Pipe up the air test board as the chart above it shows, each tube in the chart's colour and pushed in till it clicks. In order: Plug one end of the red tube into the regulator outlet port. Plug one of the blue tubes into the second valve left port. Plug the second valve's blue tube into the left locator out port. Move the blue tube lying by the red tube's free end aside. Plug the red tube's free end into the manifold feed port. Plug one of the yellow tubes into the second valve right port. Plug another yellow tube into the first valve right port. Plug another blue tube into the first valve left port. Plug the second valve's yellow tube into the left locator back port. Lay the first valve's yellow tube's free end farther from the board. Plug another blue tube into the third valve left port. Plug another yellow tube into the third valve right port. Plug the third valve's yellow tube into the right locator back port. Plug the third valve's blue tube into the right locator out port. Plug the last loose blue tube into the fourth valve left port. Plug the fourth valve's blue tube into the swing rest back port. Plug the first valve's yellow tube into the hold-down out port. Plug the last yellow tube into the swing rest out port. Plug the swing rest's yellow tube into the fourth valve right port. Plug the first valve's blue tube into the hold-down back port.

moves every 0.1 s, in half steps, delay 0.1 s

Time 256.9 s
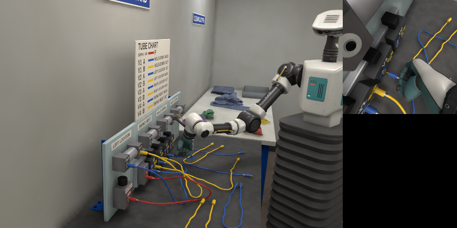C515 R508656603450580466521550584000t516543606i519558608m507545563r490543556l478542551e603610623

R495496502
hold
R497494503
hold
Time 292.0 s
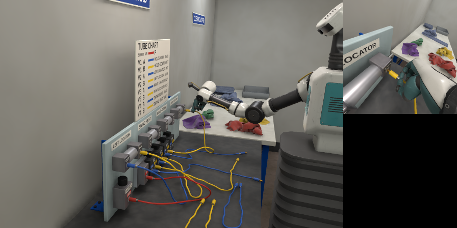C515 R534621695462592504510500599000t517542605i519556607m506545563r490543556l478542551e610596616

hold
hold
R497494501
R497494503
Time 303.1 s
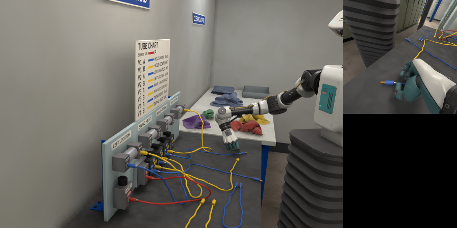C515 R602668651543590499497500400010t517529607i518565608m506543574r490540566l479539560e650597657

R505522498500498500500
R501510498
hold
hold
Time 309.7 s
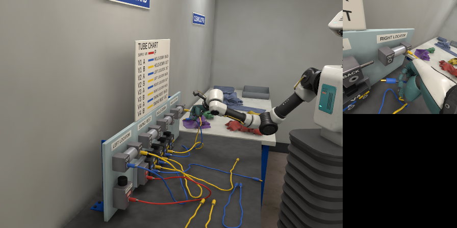C515 R532621659457590509493487599000t513538607i519550608m506545563r490543556l478542551e628615627

R522486523504554500500
R516488523505552502500t508525482i506478480
R506490520505546502500t508526481
R493496516504536500500t508525482
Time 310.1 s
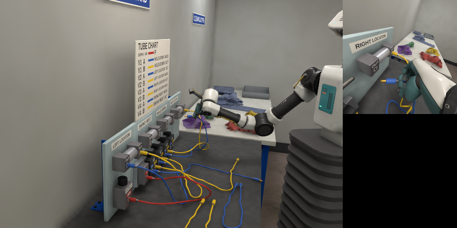C515 R535619666463589527530484594000t513538607i519550609m506545563r490543556l478542551e620613621

R483498512503524499500t507522486i504481484m500501499r500500499l500500499
R484500506503512499500t507517490i504485488m500501498r500501498l500501498
R490500502502504501500t506514492i503487490l500500499
Rm500499500r500501500
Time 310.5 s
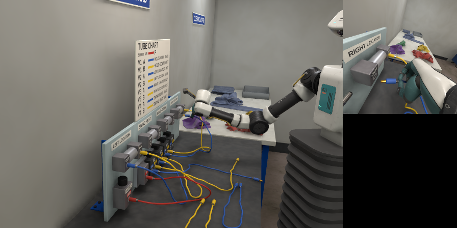C515 R532620667466589531538483591000t513537607i519550609m506546561r490544554l477543550e614610617

Rr500500501
R503496499t506513493i503489492m500499501r500499501l501500501
Rt506509495i502492494m500500502r500499502l501499502
Rt505507497i501494496m500500504r500498503l501499503
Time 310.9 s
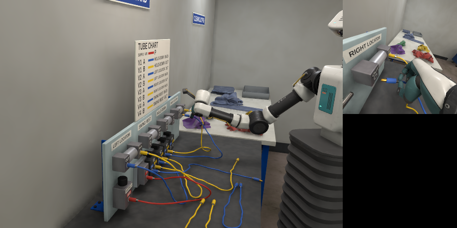C515 R532620667466589531538483591000t513537607i519551609m506545563r490543556l478542551e614610617

Rm500499505r500498504l501498503
Rm500499505l501499503
Rr500499503
R504494500t506509496i502493495r500500501
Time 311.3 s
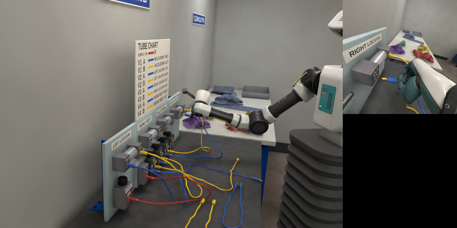C515 R532620667466589531538483591000t513536607i519551609m507543568r490541560l479540554e614610617

Ri502492495
Rt505510495i501492494
R503496497t505510495i500491494m500500499r500500499
Rt506511494i502490493l500500499
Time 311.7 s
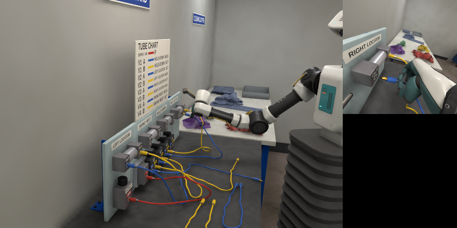C515 R532620668466589531538483591000t513537607i519551609m507544568r490541560l479540555e614610617

Rt506512494m500500498
Ri502489492r500501499
R501502503498504495500t506513493m500501498r500501498l500501499
R499506506496508489500i502488491
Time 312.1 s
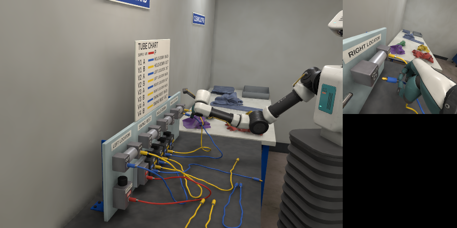C515 R532621668468590531539483590000t513537607i520551609m507544566r490542559l478541553e613609617

R499508508494508489500t506514493i502488491m500501498l500501499
R501508507493508490500t506515492i502487490r500501499l500500499
R502504505497506492500r500501498
R503500503m500500499l500500499
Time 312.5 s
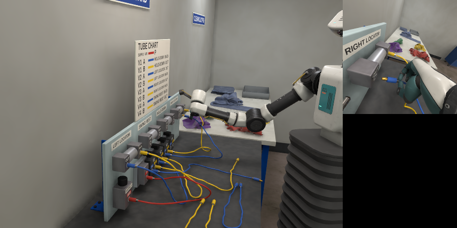C515 R532623670476592529542483589000t513537607i519551609m507545564r490543557l478541552e609606616

hold
R503496499500500500500m500500499
Rl501501499
Rm500500499
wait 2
R495496498
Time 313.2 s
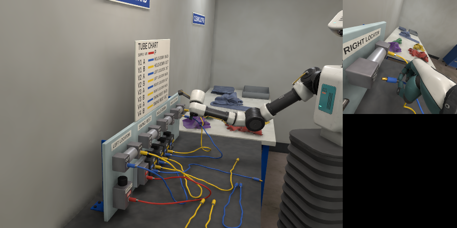C515 R532623670476592529542483589000t513537607i519551609m507545563r490543556l478542551e609605616

R487494499
R486494498
R489494500
R494496499
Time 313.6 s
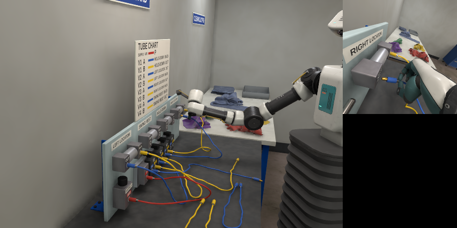C515 R529623670476593529542483589000t513537607i519551609m507545563r490543556l478542551e606603615

R493496501
R493496501
R494496499
R496496498
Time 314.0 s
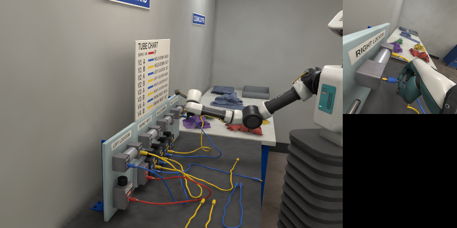C515 R527623670476592530542483589000t513537607i519551609m507545563r490543556l478542551e604602614

R498496499
Rt506513493i502488492
Rt506511494i502490493m500500501l500499501
Rt505508496i501493495m500499503r500499502l500499502
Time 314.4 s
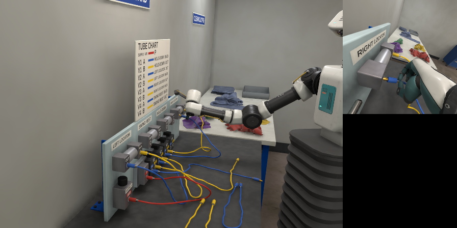C515 R527623671476592530542483589000t513537607i519551609m507545563r490543556l478542551e604601614

R501494498t505507497i501494496m500499505r500498504l501498503
Rm500499505r500498504l501499504
R501494498m500500504r500499504
Rm500500503l500500502
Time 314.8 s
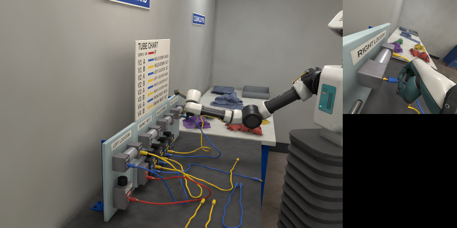C515 R527623671476592530542483589000t513537608i520551609m507544568r490541561l479540555e604601614

R499494497
R498492495l500499501
R497490492r500500501
R497488492m500500501
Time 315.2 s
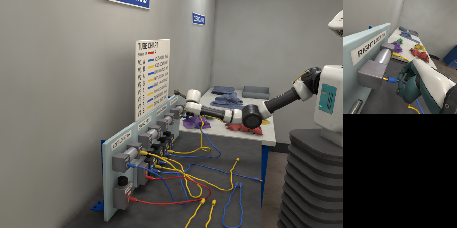C515 R527623670476593530542482589000t513537608i520551609m507544570r490541562l479539556e604601614

R497486492
R495486491
R491486491
R485488493
